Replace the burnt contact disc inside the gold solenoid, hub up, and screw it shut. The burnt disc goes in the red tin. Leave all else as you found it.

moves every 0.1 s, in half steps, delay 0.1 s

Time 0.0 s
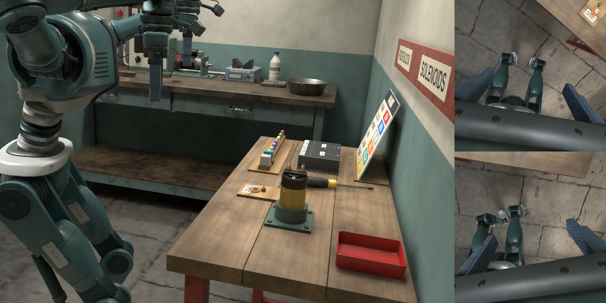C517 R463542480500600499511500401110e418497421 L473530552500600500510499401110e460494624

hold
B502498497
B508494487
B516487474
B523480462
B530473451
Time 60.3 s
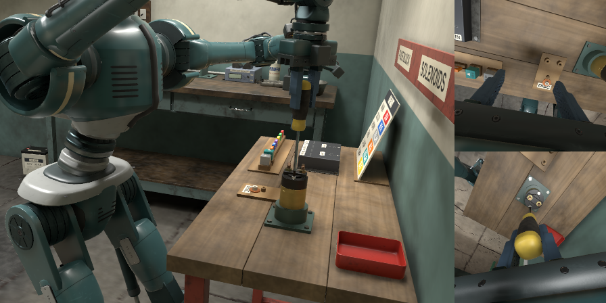C517 R538541464500600500578500562029e474480425 L547562520500600500474500403078e527523590

R501504502498390501500
R501504502498390501500
R500504500498388501500
R500504500500390500500
R499504498500390500500
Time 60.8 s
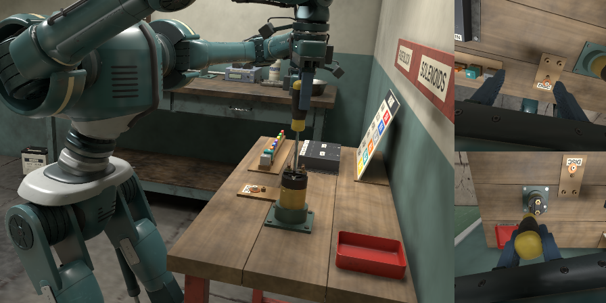C517 R538541465500600500492500600029e476485422 L547562520500600500474500403078e527523590

R498504501497390499500
R498504501497390499500e506514495
R498506501497390499500
R499506498498390501500
R499506498498390501500
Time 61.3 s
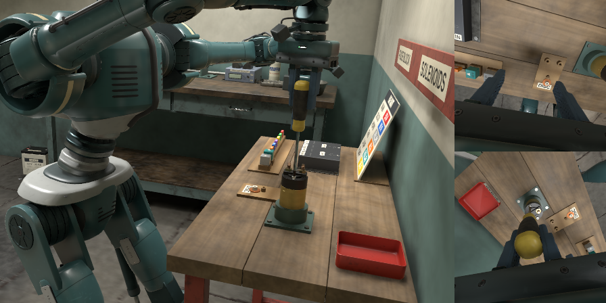C517 R538541466500600500412500548029e478490420 L547561520500600500474500403078e527523590

R499506498499392498500
R497506499499392498500
R499506498499390498500e504512495
R499506498497390499500
R499506498497392499500
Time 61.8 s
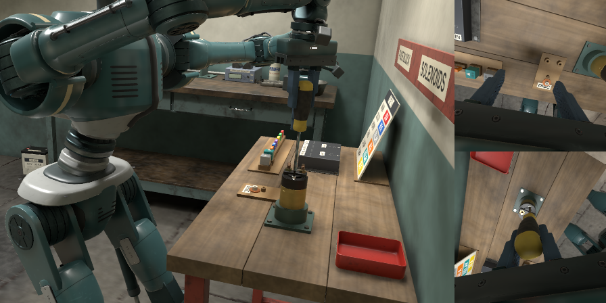C517 R538540466500600501411500454029e480494418 L547562520500600500474500403078e527523590

R499506498499390498500
R500506496500388500500
R501506497500396500500
R501506497500434500500
R500506500
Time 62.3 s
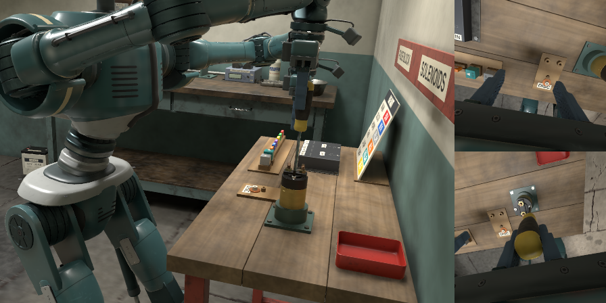C517 R537540465500600501484501401029e481498417 L547561520500600500474500403078e527523590

hold
R501506502498500501500
hold
R500506500
hold
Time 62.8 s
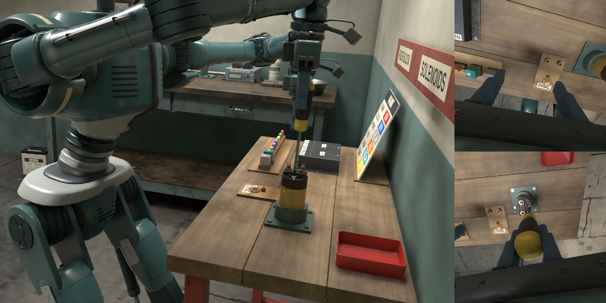C517 R537540465500600500489500401029e481498417 L547561520500600500474500403078e527523590

R500500500
R500494500
R500490500
R500490500500506500500
R500492500500534500500
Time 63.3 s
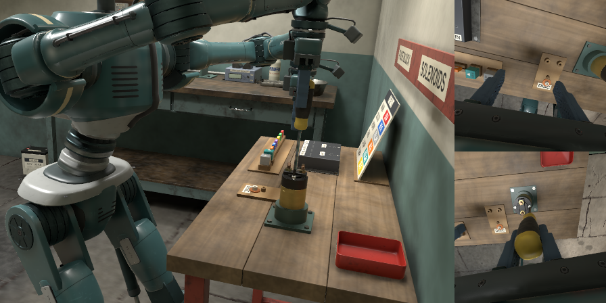C517 R537539465500600500488500401029e481498417 L547562520500600500474500403078e527523590

R501494502500570500500
R501496502500598500500e493480504
R501500502500612500500
R501500502500618500500
R503500501501622502500
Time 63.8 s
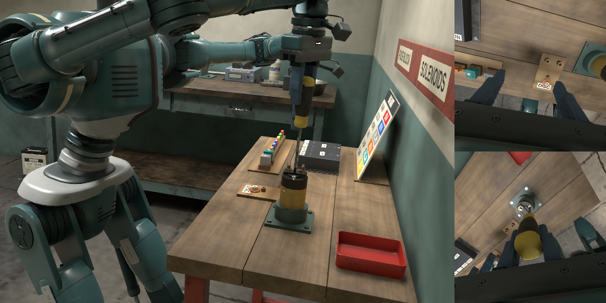C517 R538538465500600500424500435029e480494418 L547561520500600500474500403078e527523590

R502500499501620502500
R502498499500620500500
R502498499500622500500e490478507
R502500499500622500500
R502500499500622500500
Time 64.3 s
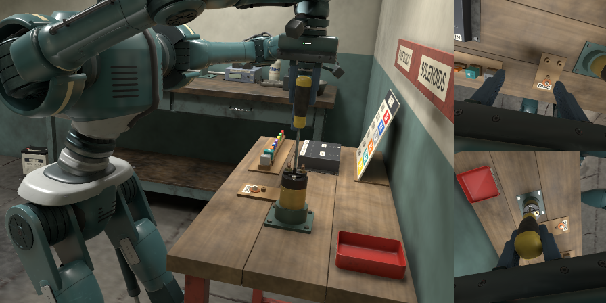C517 R538538465500600500407500537029e478490420 L547562520500600500474500403078e527523590

R502500499500622500500
R502498499500620500500
R501500497501622502500e490478512
R501500497501622502500
R499498498500622500500
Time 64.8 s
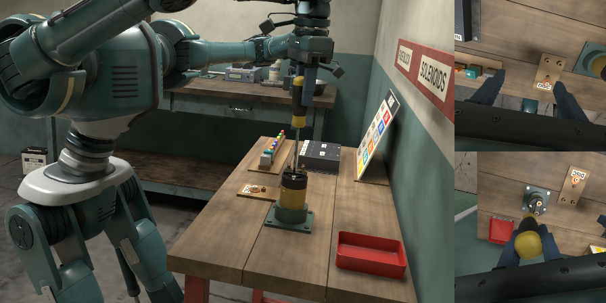C517 R538539465499600500490500600029e476486422 L547562520500600500474500403078e527523590

R499498498500622500500
R499500498500620500500
R499500498501620502500e489476517
R497498499501620502500
R497498499500610500500
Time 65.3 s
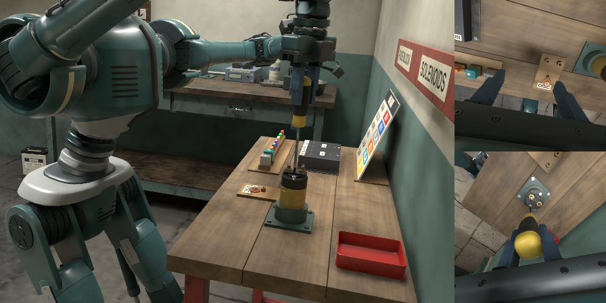C517 R538539464500600500584500555029e474480426 L547561520500600500474500403078e527523590

R497500499500594500500
R500500500500572500500
R500500500501550502500
R500500500500528500500
R500500500500510500500
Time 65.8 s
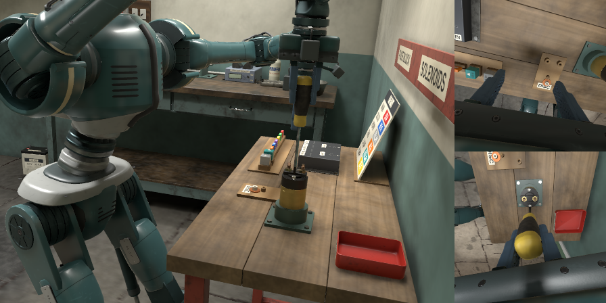C517 R538539464499600500600501490029e472476429 L547562520500600500474500403078e527523590

hold
hold
R500502500
R498504501
R498510501
R500514500500494500500
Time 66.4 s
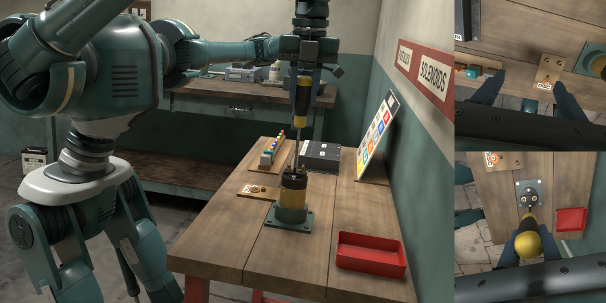C517 R538539464500600500599500489029e472476429 L547562520500600500474500403078e527523590

R502510499500458500500
R503504501500416500500
R503502501500394500500
R501504502500390500500
R500504500500390500500e508518485
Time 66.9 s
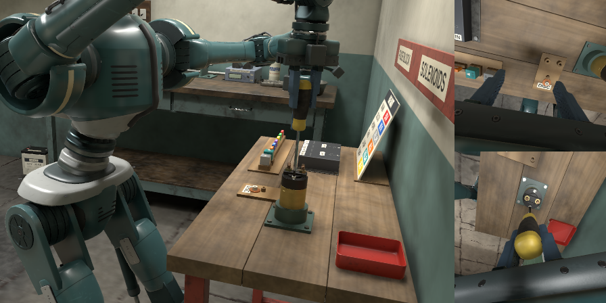C517 R538541465500600500593500536029e474479427 L547562520500600500474500403078e527523590

R500504500500390500500
R501504502500390500500
R501504502500390500500
R501504502500388500500
R498504501500388500500
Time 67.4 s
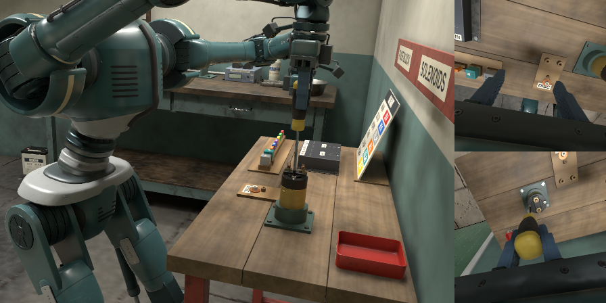C517 R538541465500600500522500598029e476484423 L547562520500600500474500403078e527523590

R498504501500390500500
R498504501500390500500e505516493
R498504501500390500500
R498504501498388501500
R498504501498390501500
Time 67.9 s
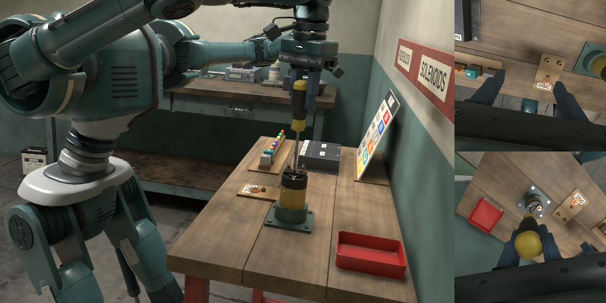C517 R538540466500600501431500572029e478489420 L547562520500600500474500403078e527523590

R498504501500390500500
R497504499500390500500
R497504499499390498500
R497504499499390498500
R497504499500388500500e504510495
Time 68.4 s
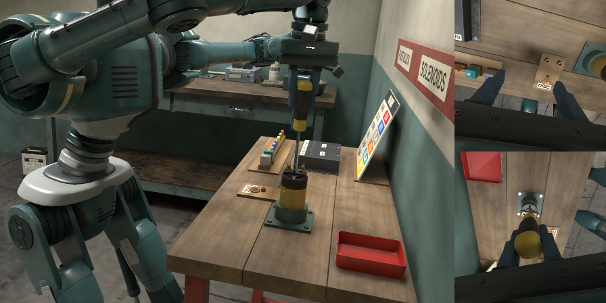C517 R538540466500600500401500483029e479494419 L547561520500600500474500403078e527523590

R499504498500390500500
R499504498500390500500
R499504498500390500500
R499504498500398500500
R500504500500430500500
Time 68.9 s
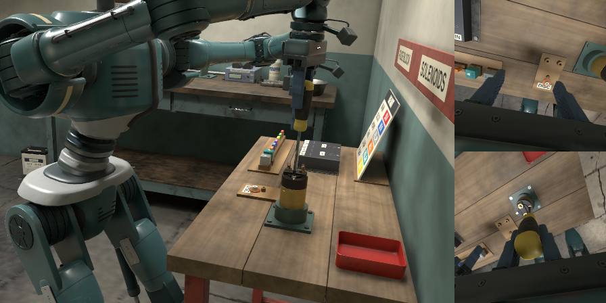C517 R537540466500600500459500409029e480497417 L547562520500600500474500403078e527523590

R500504500
hold
hold
R500498500
R500490500
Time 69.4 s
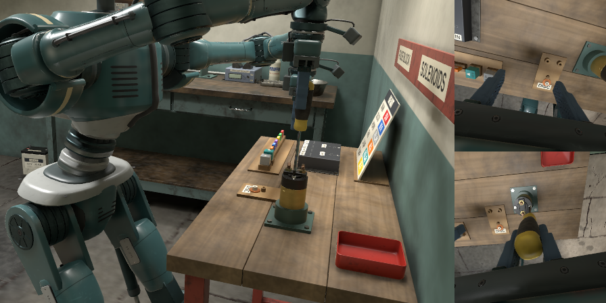C517 R537540465500600500488500401029e481498417 L547562520500600500474500403078e527523590

R500482500
R500478500500506500500
R500478504500534500500
R502480508500568500500
R503488510500598500500
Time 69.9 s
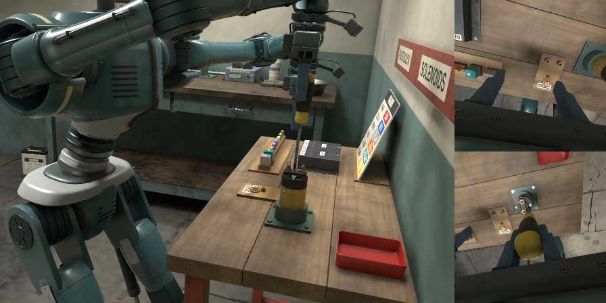C517 R537536466500600500473500404029e481496418 L547561520500600500474500403078e527523590

R503496510500614500500e497480515
R505500511501620502500e495480516
R505498511501620502500
R505498511500622500500
R505500509500622500500
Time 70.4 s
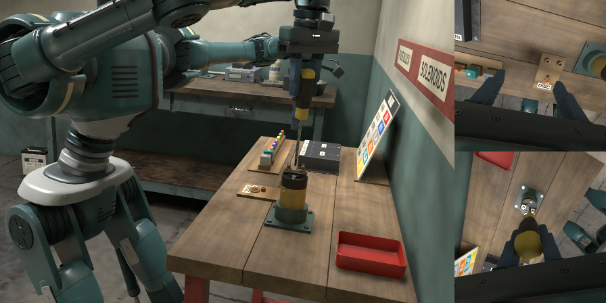C517 R539535468500600500404500473029e480491422 L547561520500600500474500403078e527523590

R505500509500622500500
R505500509501622502500
R504498507501620502500
R504498507500622500500e493480517
R504498507500622500500e491478518
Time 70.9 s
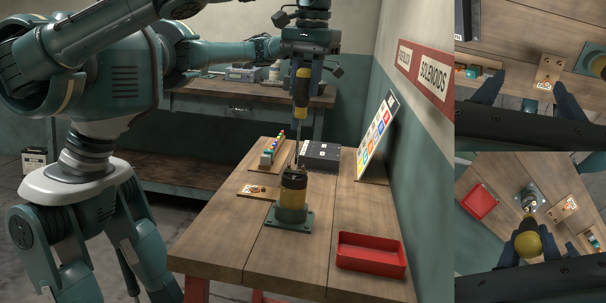C517 R540535471500600500432499573029e479488426 L547562520500600500474500403078e527523590

R502500508500622500500e494480519
R502500508501622502500e493484517
R502500508501620502500
R504498507500620500500
R502498508500620500500
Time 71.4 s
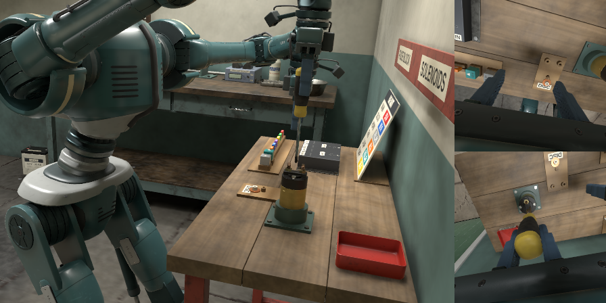C517 R540535472500600500533500594029e477484431 L547562520500600500474500403078e527523590

R499498507501624502500
R499500507501622502500
R501500506501608502500
R501500506500592500500e491486522
R501498506500572500500
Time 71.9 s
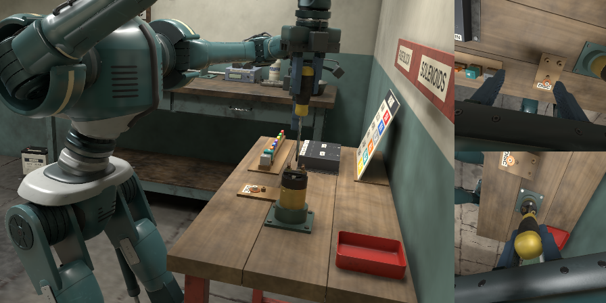C517 R540535474500600500598500520029e476480436 L547562520500600500474500403078e527523590

R500498504500550500500
R499498503500528500500
R500500500500510500500
hold
hold
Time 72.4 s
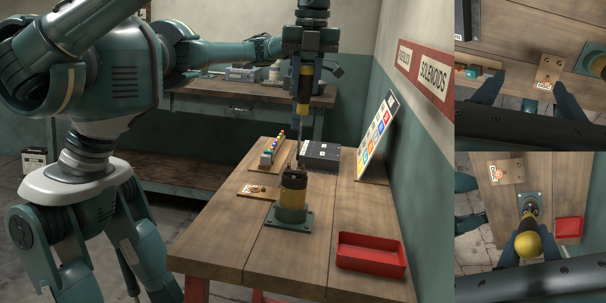C517 R540535475500600500599500488029e474478439 L547561520500600500474500403078e527523590

R500508500
R500518500
R501520497
R502516499
R500512500e507510487
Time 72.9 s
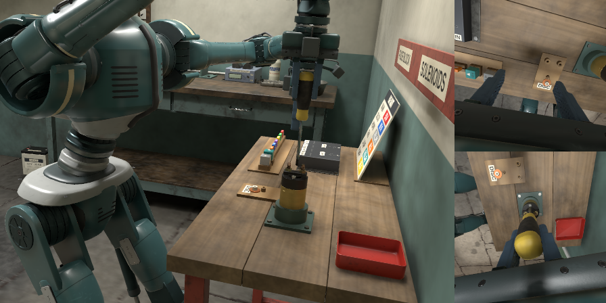C517 R541538475500600500599500489029e475479438 L547562520500600500474500403078e527523590

R500510500e507510487
R500508500e504508491
R500508500
R500508500
R500508500
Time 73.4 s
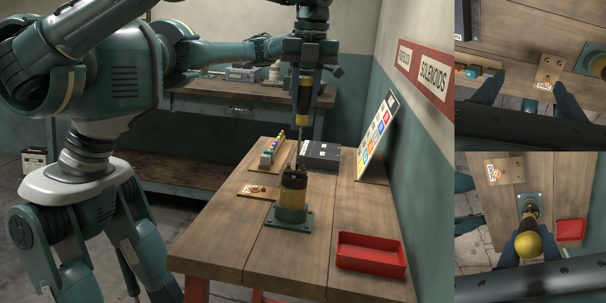C517 R541541475500600500599500489029e476481436 L547562520500600500474500403078e527523590

hold
hold
R500502500500458500500
R502504499500414500500
R502504499500392500500
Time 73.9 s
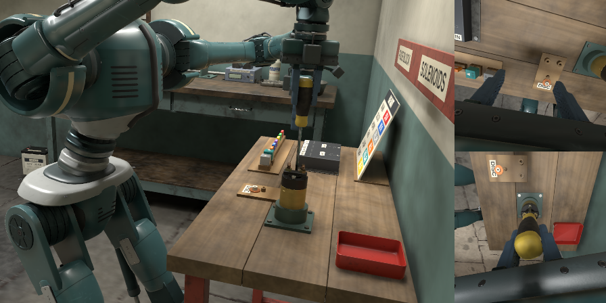C517 R541541475500600500600500508029e477482436 L547562520500600500474500403078e527523590

R502504499500390500500
R501504502499388498500
R501504502499390498500
R501504502498390501500
R500504500498392501500
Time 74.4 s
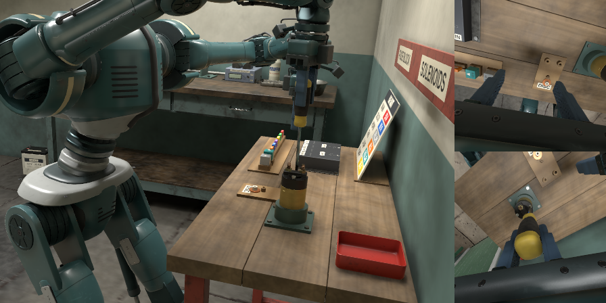C517 R541541475500600500549499587029e479486432 L547562520500600500474500403078e527523590

R500502500500390500500
R500502500500390500500e506512495
R498504501498390501500
R498504501497390499500
R498504501497390499500
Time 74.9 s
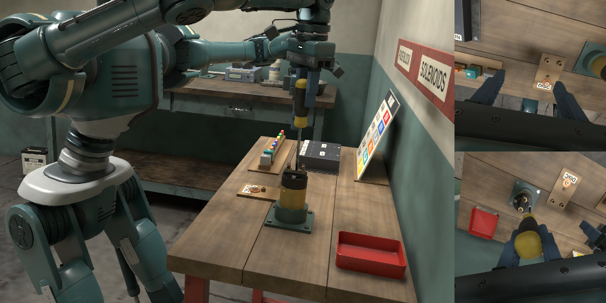C517 R541541476500600501454500589029e481490430 L547561520500600500474500403078e527522590

R499504498500390500500
R499504498498390501500
R497504499497392499500
R497504499497390499500
R497506499497390499500
